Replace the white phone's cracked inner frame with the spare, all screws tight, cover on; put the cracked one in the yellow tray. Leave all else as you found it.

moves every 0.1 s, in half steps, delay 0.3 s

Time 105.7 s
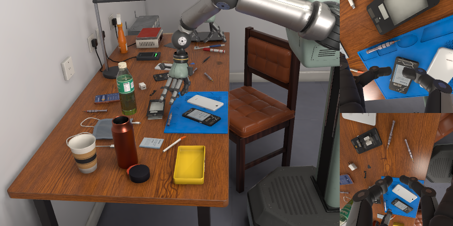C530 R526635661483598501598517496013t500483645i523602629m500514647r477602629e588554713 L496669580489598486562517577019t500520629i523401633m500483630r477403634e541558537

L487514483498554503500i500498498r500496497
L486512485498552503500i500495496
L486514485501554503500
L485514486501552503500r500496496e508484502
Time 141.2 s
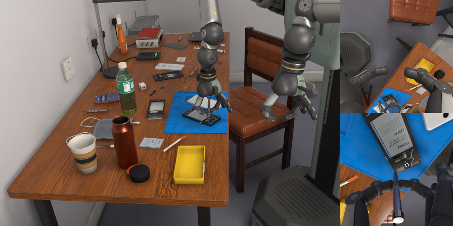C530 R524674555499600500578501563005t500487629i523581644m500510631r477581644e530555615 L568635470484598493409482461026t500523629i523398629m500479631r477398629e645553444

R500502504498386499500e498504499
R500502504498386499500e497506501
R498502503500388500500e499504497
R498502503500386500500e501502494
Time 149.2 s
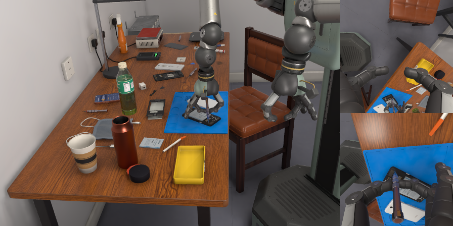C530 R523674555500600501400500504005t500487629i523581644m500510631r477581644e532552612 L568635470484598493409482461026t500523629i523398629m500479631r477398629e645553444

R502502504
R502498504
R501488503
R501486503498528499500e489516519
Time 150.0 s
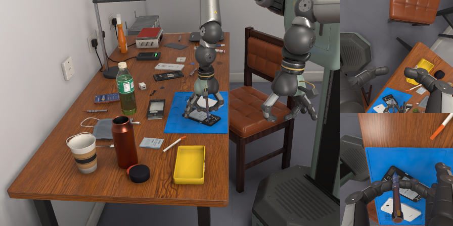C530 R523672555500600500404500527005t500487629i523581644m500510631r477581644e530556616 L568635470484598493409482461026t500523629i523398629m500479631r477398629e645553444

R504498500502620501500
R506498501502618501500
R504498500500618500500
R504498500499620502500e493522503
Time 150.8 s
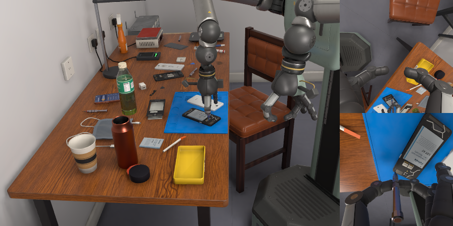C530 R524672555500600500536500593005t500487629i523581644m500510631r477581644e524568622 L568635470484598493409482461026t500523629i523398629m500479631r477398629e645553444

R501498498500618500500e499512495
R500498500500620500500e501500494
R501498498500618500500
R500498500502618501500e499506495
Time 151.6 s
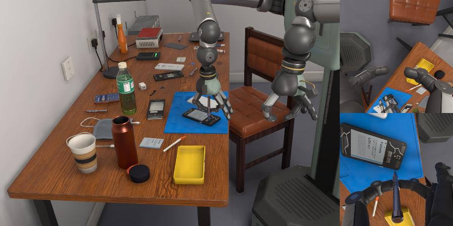C530 R524672554500600500584500445005t500487629i523581644m500510631r477581644e523572622 L568635470484598493409482461026t500523629i523398629m500479631r477398629e645553444

R498500503500618500500
R498498503500620500500e502494497
R500500504500620500500e502496497
R498496503502618501500
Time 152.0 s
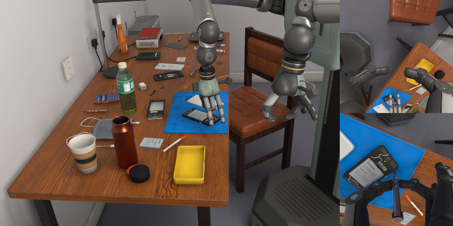C530 R523672554500600500499500400005t500487629i523581644m500510631r477581644e523572622 L568635470484598493409482461026t500523629i523398629m500479631r477398629e645553444

R500498504500620500500
R500500504499592502500e495518509
R502498504500544500500
R503498502500510500500
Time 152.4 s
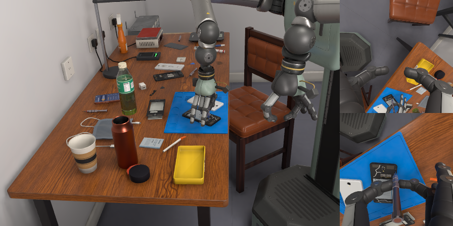C530 R523672554500600500421500438005t500487629i523581644m500510631r477581644e523574623 L568635470484598493409482461026t500523629i523398629m500479631r477398629e645553444

hold
hold
R501508503
R501516503
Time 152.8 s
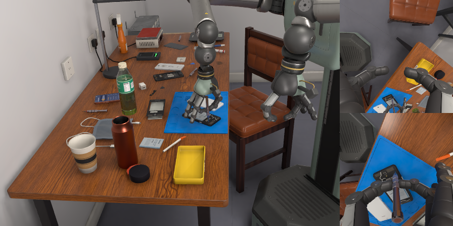C530 R523672555500600500411500455005t500487629i523581644m500510631r477581644e523575623 L568635470484598493409482461026t500523629i523398629m500479631r477398629e645553444

hold
R502502501500492500500
R502502501500452500500
R503502499500406500500e504482489
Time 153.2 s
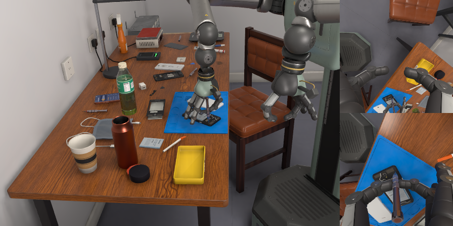C530 R523673555500600500411500455005t500487629i523581644m500510631r477581644e522576623 L568635470484598493409482461026t500523629i523398629m500479631r477398629e645553444

R503502499500384500500
R503502499500380500500
R504502500498380499500e507476488
R504502500498380499500
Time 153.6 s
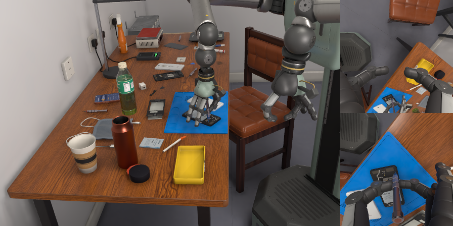C530 R523674554500600500440500420005t500487629i523581644m500510631r477581644e523573622 L568635470484598493409482461026t500523629i523398629m500479631r477398629e645553444

R503502502500380500500
R505502503500380500500e509476485
R505502503498380499500
R505502503498380499500
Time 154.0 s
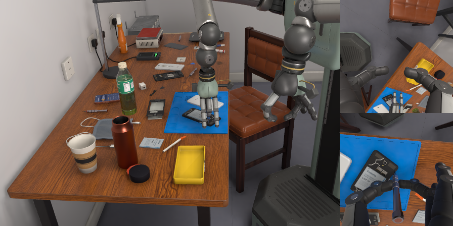C530 R524673554500600500525500403005t500487629i523581644m500510631r477581644e525568620 L568635470484598493409482461026t500523629i523398629m500479631r477398629e645553444

R504502505500380500500e511474486
R504502505500380500500
R504502505500380500500
R502502504498382499500e514474485
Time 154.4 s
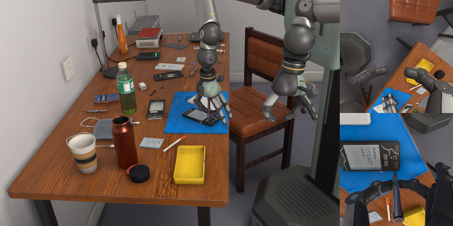C530 R524674554500600500595500469005t500487629i523581644m500510631r477581644e527561618 L568635470484598493409482461026t500523629i523398629m500479631r477398629e645553444

R501502505499382497500
R500502507500384500500e507490492
R500502507500386500500
R499502506500386500500e503496495
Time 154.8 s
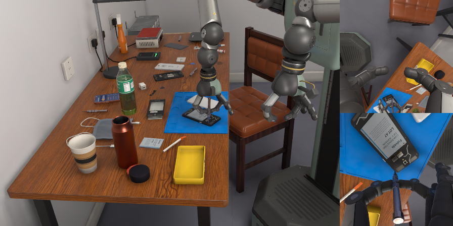C530 R525674555500600500584500554005t500487629i523581644m500510631r477581644e530555615 L568635470484598493409482461026t500523629i523398629m500479631r477398629e645553444

R500502504498384499500e499502497
R500502504499386497500e496508500
R498502503500386500500e498506496
R498502503500386500500e497508498
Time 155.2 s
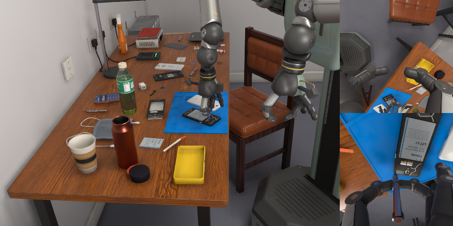C530 R524674555500600500526500597005t500487629i523581644m500510631r477581644e531554614 L568635470484598493409482461026t500523629i523398629m500479631r477398629e645553444

R499502502500386500500
R499502502500386500500e497508498
R499502502500384500500
R499502502500382500500
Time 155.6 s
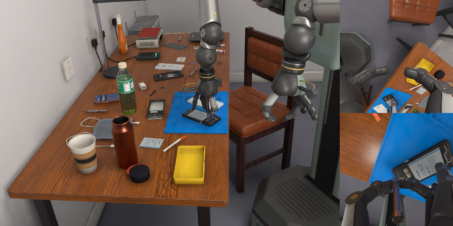C530 R523674555500600500436500577005t500487629i523581644m500510631r477581644e531554614 L568635470484598493409482461026t500523629i523398629m500479631r477398629e645553444

R500502500500406500500
R502502501501454498500
R501502503
hold
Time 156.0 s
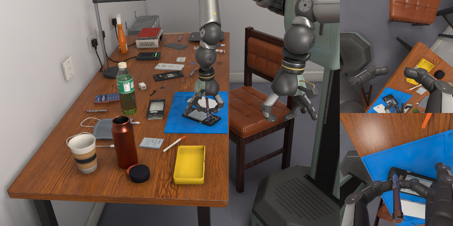C530 R523674555499600500401499513005t500487629i523581644m500510631r477581644e532552612 L568635470484598493409482461026t500523629i523398629m500479631r477398629e645553444

hold
R501494503
R501486503500508500500
R502488501499550502500e482526527
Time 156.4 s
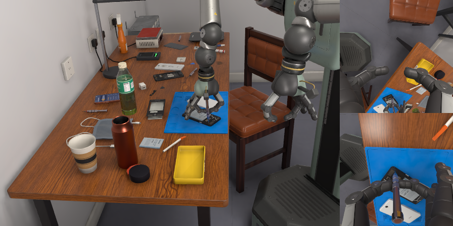C530 R523674555500600501400500502005t500487629i523581644m500510631r477581644e532552612 L568635470484598493409483461026t500523629i523398629m500479631r477398629e645553444

R505494503499594502500e465560540
R503498507500614500500
R501498505500618500500
R504498500500618500500
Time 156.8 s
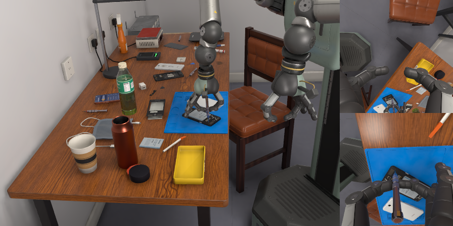C530 R523672555500600500404500527005t500487629i523581644m500510631r477581644e529557617 L568635470484598493409482461026t500523629i523398629m500479631r477398629e645553444

R506498501500620500500
R504500500500620500500
R504500500500620500500e492524505
R504500500502618501500e497514498
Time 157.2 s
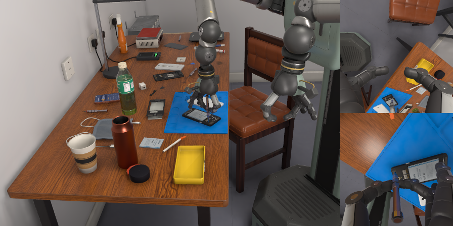C530 R524672555500600500460500592005t500487629i523581644m500510631r477581644e525564621 L568635470484598493409482461026t500523629i523398629m500479631r477398629e645553444

R503498499502616501500
R504498498500620500500e496518500
R503498499500620500500
R500498500500618500500
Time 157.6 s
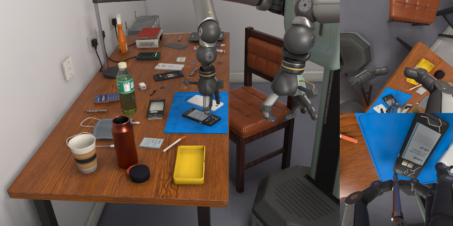C530 R524672555500600500546500589005t500487629i523581644m500510631r477581644e524569622 L568635470484598493409483461026t500523629i523398629m500479631r477398629e645553444

R501500498500618500500e500508493
R501500498500618500500e502500489
R501498498502618501500e500504493
R497498501502620501500e498506499
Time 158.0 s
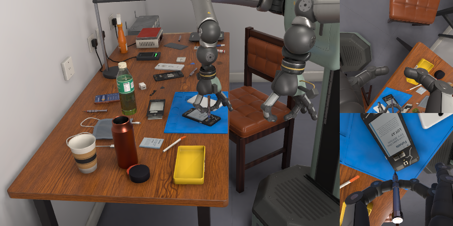C530 R524672554500600499598500519005t500487629i523581644m500510631r477581644e523572623 L568635470484598493409482461026t500523629i523398629m500479631r477398629e645553444

R497498501499618502500e502496492
R497498501499618502500e500502496
R499498502500618500500e500500496
R498500503500620500500e500498500
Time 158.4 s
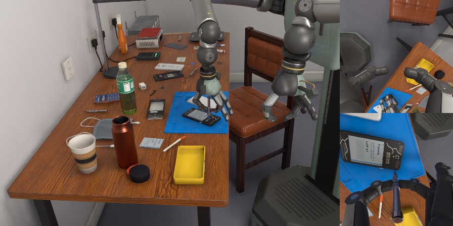C530 R524672554499600500569500428005t500487629i523581644m500510631r477581644e523572622 L568635470484598493409483461026t500523629i523398629m500479631r477398629e645553444

R498498503500618500500e500502500
R498498503500620500500e501498498
R500498504500618500500
R500498504499616502500e496516502
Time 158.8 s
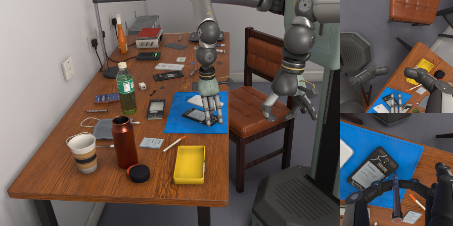C530 R523672554499600500498500400005t500487629i523581644m500510631r477581644e523572622 L568635470484598493409483461026t500523629i523398629m500479631r477398629e645553444

R501500505499610502500
R501498505500568500500
R501498503500526500500
hold
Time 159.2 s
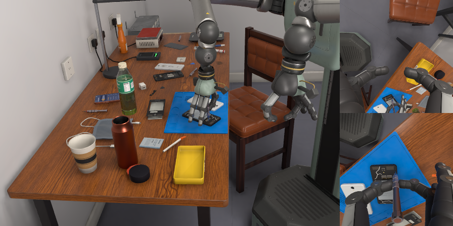C530 R523672554499600500422500437005t500487629i523581644m500510631r477581644e523574623 L568635470484598493409482461026t500523629i523398629m500479631r477398629e645553444

R502500501500500500500
hold
R501508503
R501514503
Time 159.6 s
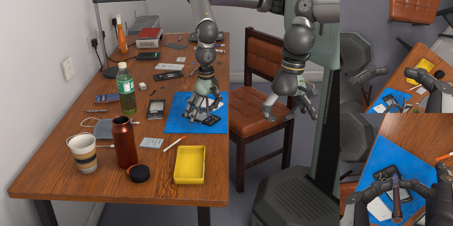C530 R523672555500600500411500455005t500487629i523581644m500510631r477581644e523575623 L568635470484598493409483461026t500523629i523398629m500479631r477398629e645553444

R502510504
R503502502500492500500
R502504501500450500500
R502504501500406500500e504482489
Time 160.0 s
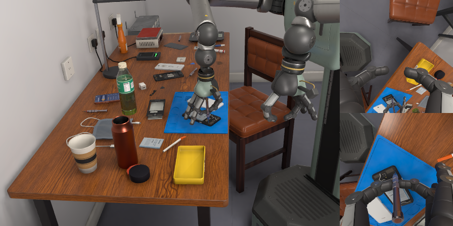C530 R523673555500600500411500455005t500487629i523581644m500510631r477581644e522576623 L568635470484598493409482461026t500523629i523398629m500479631r477398629e645553444

R503502499500384500500
R503504499500380500500e506476490
R504504500498380499500
R504502500499380497500
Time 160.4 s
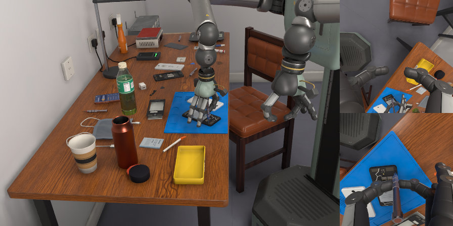C530 R523673554499600500450500414005t500487629i523581644m500510631r477581644e523573622 L568635470484598493409482461026t500523629i523398629m500479631r477398629e645553444

R503502502500378500500e508476486
R505504503500380500500
R505504503500382500500e509474489
R504502505500382500500
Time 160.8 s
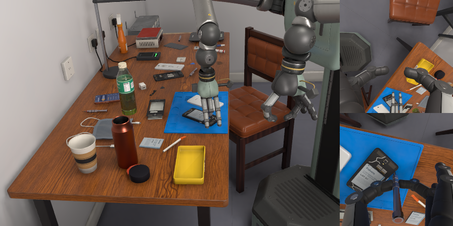C530 R524673554499600500546500411005t500487629i523581644m500510630r477581644e525567620 L568635470484598493409482461026t500523629i523398629m500479631r477398629e645553444

R504502505500380500500e510474487
R504504505498378499500
R503502507498378499500e513474487
R503502507500380500500
